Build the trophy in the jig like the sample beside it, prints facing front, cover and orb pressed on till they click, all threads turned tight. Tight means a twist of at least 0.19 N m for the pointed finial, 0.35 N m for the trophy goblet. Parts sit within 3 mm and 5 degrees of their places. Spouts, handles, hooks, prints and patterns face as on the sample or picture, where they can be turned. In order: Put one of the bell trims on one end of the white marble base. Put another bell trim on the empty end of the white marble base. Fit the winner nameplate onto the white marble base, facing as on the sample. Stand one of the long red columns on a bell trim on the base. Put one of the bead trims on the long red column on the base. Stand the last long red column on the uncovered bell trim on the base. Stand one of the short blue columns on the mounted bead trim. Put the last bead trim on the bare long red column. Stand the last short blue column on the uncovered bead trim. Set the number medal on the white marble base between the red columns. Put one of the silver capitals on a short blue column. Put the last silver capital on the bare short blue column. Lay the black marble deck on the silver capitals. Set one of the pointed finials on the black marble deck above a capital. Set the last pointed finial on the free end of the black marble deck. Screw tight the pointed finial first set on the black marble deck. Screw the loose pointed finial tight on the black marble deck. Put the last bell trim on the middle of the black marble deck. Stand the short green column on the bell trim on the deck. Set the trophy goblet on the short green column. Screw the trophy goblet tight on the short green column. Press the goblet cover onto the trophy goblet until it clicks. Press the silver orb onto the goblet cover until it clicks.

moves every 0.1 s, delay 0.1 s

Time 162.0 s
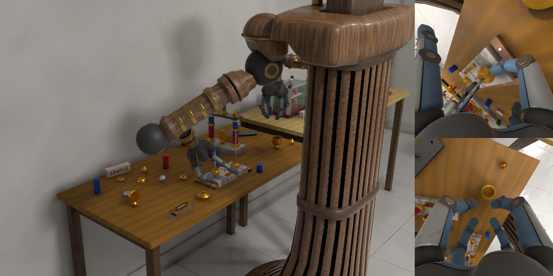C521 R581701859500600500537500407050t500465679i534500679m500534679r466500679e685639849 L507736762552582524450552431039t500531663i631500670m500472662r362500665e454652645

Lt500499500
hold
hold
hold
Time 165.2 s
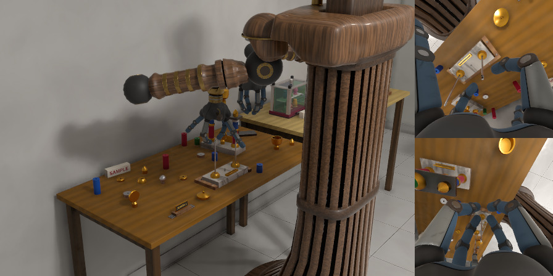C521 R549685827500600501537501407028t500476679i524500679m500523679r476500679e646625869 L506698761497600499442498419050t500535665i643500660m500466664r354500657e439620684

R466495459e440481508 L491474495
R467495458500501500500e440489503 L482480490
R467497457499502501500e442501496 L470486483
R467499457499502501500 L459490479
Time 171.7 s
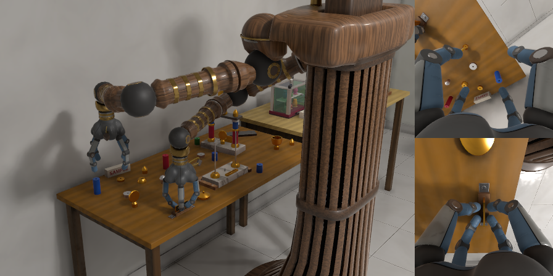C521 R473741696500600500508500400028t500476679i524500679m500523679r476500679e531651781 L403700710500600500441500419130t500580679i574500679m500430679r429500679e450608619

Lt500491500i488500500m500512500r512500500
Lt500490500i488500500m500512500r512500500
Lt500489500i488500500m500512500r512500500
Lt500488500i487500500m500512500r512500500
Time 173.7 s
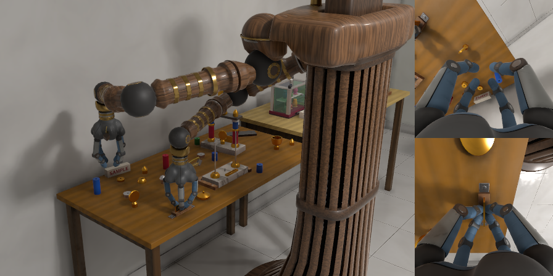C521 R473741696500600500508500400008t500487679i515500679m501515679r487500680e531651781 L403700710500600500441500419041t500531678i529500678m500471678r471500678e450608619

hold
Ri496499498r504501498
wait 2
R502492500t500505498i494498497m499493497r506501497 L502495501
R502484500i493498497m499492496r507501496 L504491504
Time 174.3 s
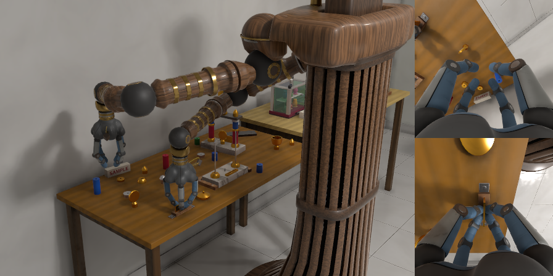C521 R473741696500600500508500400007t500487679i515501679m501514679r487500679e531651781 L403700710500600500441500419040t500530679i530500678m500470679r470500679e450608619

R503471503t500506497i493498496m499491495e494486507 L508489511
R505461506e493482512 L512490519
R509454512r507502496e496482519 L515492528
R514453517e499484524 L518496534500501500500
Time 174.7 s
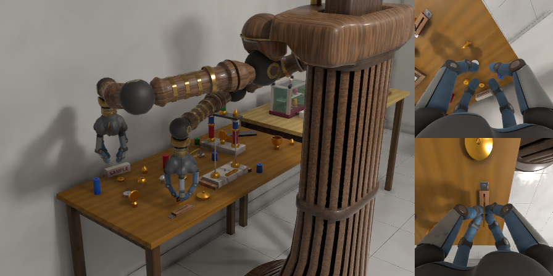C521 R474729697500600500507500400006t500487679i514500679m501513679r487499679e529646785 L405696714500600500441500419041t500530679i530500678m500470679r470500679e448607621

R517455522500499500500e501485527 L520499537
R519457525e503486529 L521502537500501500500
R520459527 L521503536
R522462529 L521504536500501500500
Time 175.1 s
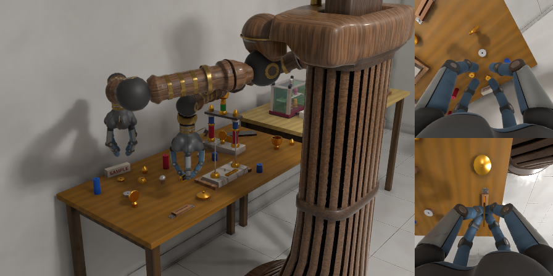C521 R480710706499600500508500400006t500487679i514500678m501513679r487500679e530640798 L413696730500600500440500420041t500530679i530500678m500470679r470500679e444608632

R524464531 L520505536e492506531
R525466533 L520506536500501501500e493506532
R526468535501499499500e513484533 L520506536e494507533
R527470535e512471537 L520507536501501500500e495509534
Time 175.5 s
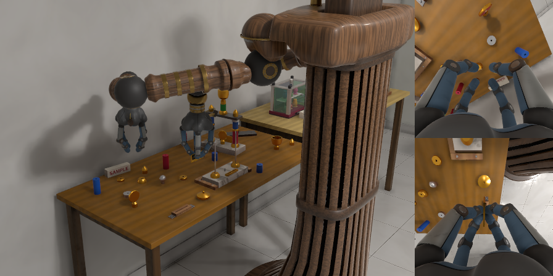C521 R488695718498600499508500400006t500487679i514500678m501513679r487500679e535635813 L420698744500600500440500420041t500530679i530500678m500470679r470500679e440610645

R528473537e516471538 L520508536501502500500e496509534
R528476538e522480538 L520508535
R530481540e525474539 L520509535500501500500
R531486541i493497497m498492496e529473540 L520510535
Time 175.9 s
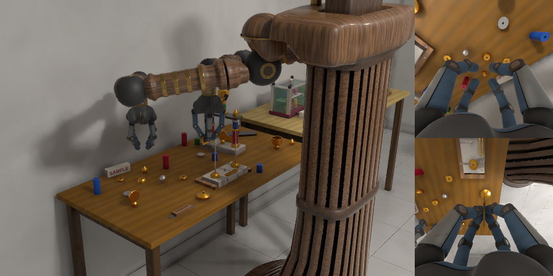C521 R501682736498600500509500400006t500487679i514500678m501513679r487500679e543625830 L429703762500600500438500422041t500530679i530500678m500470679r470500679e438613660

R531495542500499498500e536488538 L520510535
R531505541e541502535 L520511535501501501500
R528518537 L519513534
R525530532 L518514533500501500500
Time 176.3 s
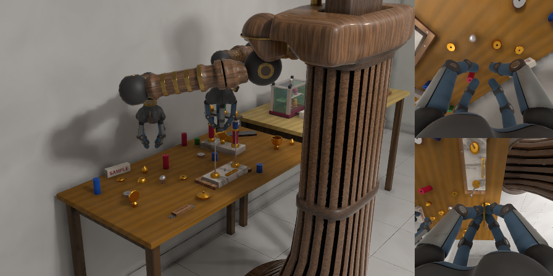C521 R514680754499600500510500401007t500487679i514500679m501514679r487500679e558619848 L437708778500600500437500422041t500530679i530500678m500470679r470500679e438617676

R520539525 L518515532500501500500
R515545519 L518517531e509512536
R511548514 L515517526501501501500e508508531
R508549510 L512517520
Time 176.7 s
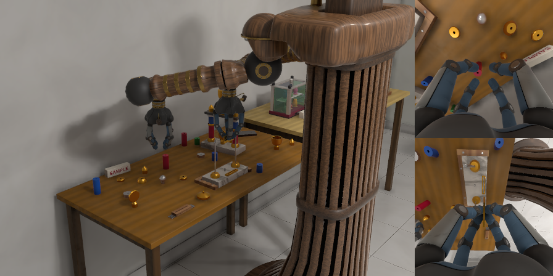C521 R522697766500600500510500401007t500487679i514500679m501514679r487500679e574628856 L444715793500600499436499423041t500530679i530500678m500470679r470500679e441623691

R505547505501499501500e513519499 L508516514
R503543503e510518497 L505514509
R503535501e512524495 L502510504
R502526500500500500500e510522495 L502507501500501500500
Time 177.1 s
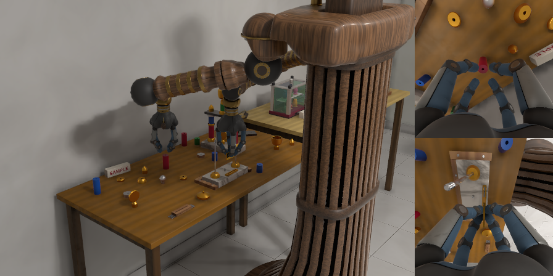C521 R524715769500600500511500401007t500487679i514500679m501514679r487500679e580637856 L448722800499600500436499423041t500530679i530500678m500470679r470500679e444626699

R501519500e506513497
R501513500e503506498 L502500499
R501507500i493496496m497492496r507503496e502502500 L501499499
hold
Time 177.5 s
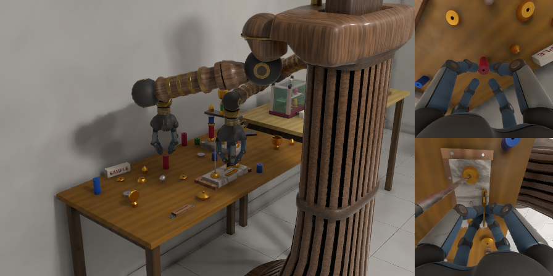C521 R525727770500600500511500401007t500487679i514500679m501514679r487500679e583644854 L448724800500600500435499424041t500530679i530500678m500470679r470500679e444627700

hold
hold
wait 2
R500499499 L501499499
hold
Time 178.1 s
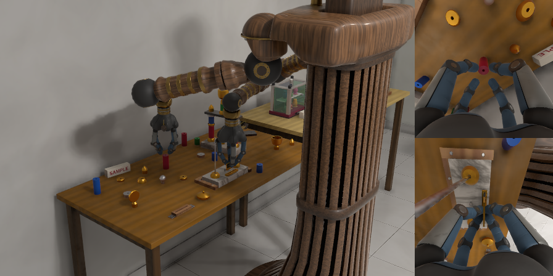C521 R524728770500600500511500401007t500487679i514500679m500514679r487500679e583644854 L448724800500600500435499424041t500530679i530500678m500470679r470500679e444627700

hold
hold
R502502500 L501503499
R503505501500501500500 L501507499
R503508502 L501511500
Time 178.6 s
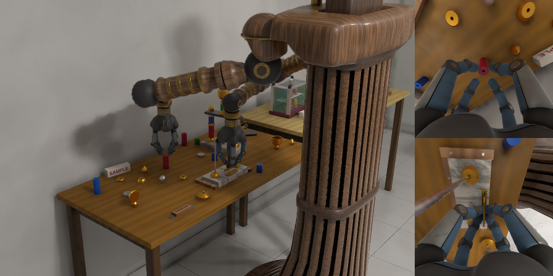C521 R525729770500600500511500401007t500487679i514500679m500514679r487500679e583644854 L448726800500600500435499424041t500530679i530500678m500470679r470500679e444627699

R503509502500501500500 L501513500
R503508501 L501515499
R501507500 L501515499501500500500
R500506500 L501511500
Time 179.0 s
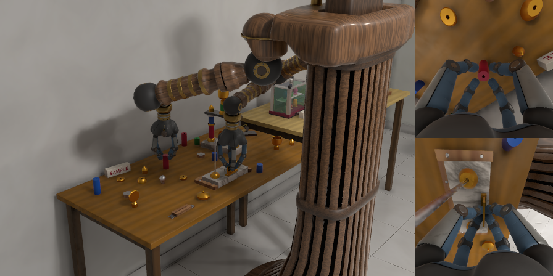C521 R525732770500600500510500400007t500487679i514500679m500514679r487500679e585646854 L448732800500600499435499424041t500530679i530500678m500470679r470500679e446631700

R501505500 L500507500
hold
L501500499
L501499499
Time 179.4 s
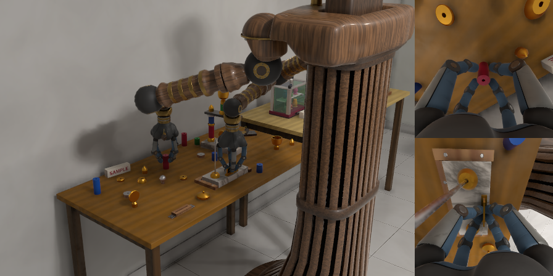C521 R525734770500600500510500400007t500487679i514500679m500514679r487500679e585647853 L448735800500600500435500424041t500530679i530500678m500470679r470500679e446633700

hold
Rt500504498i495497497m498494497r505503497 Lt500497500i498500500m500503500r503500500
Rt500501499i498499499m499498499r502501499 Lt500495500i496500500m500505500r505500500
Rt500499500i501500500m500501500r499500500 Lt500495500r505500500
Rt500499500i501500500r499500500 Lt500495500i496500500m500505500r505500500
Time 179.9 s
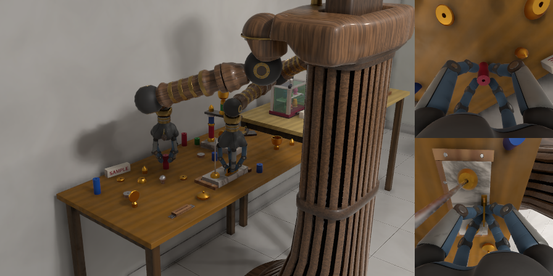C521 R525734770500600500510500400008t500487679i515500679m500514679r487500679e585647853 L448735800500600500435500424034t500527679i528500679m500473679r473500679e446634700

Rt500498500i502500500m500502500r498500500 Lt500495500i496500500m500505500r505500500
Rt500497500i502499500m499503500r497501500 Lt500495500i496500500m500505500r505500500
Rt500494500i506499500m499506500r494501500 Lt500499500i496500500m500502500r506500500
Rt500493500i507499500m499507500r493501500 Lt500498499i499500500m500502499r502500499
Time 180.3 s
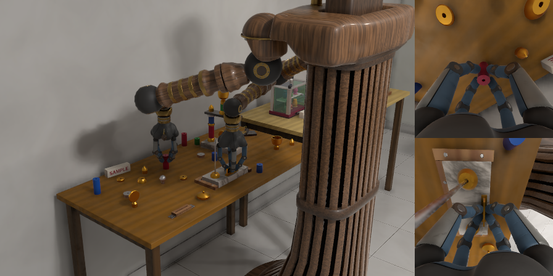C521 R525734770500600500510500400013t500484679i517500679m500516679r484500679e585647853 L448735800500600500435500424026t500522680i524500679m500476680r477500680e446633700

Ri505500500 Lt500496498i496500498m500506497r506500497
Ri502500500m500503500 Lr505500497
Lr505500497
hold
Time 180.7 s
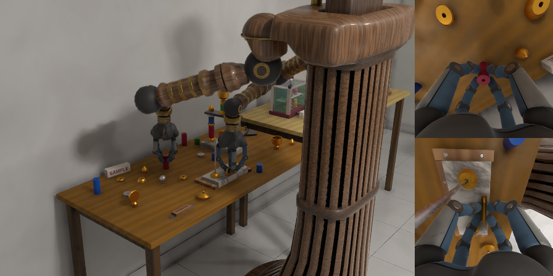C521 R525734770500600500510500400025t500478679i522500679m500522679r478500679e585647853 L448735800500600500435500424026t500522679i524500679m501477679r478500679e446633700

Li496500498
hold
hold
R500498499 L501495500
R500495499 L501490500
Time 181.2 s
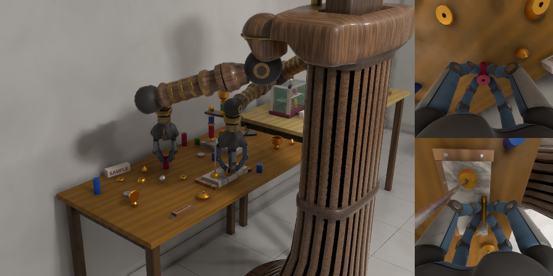C521 R525734770500600500510500400025t500478679i522500679m500522679r478500679e585647853 L448735800500600500435500424026t500522679i523500679m501477679r478500679e446633700

R501490499 L502482499500501500500e497490501
R501483500 L505475498500502500500e495486501
R501471501 L511468498500504500500e495485501
R502460501 L517465498500505500500e495484500
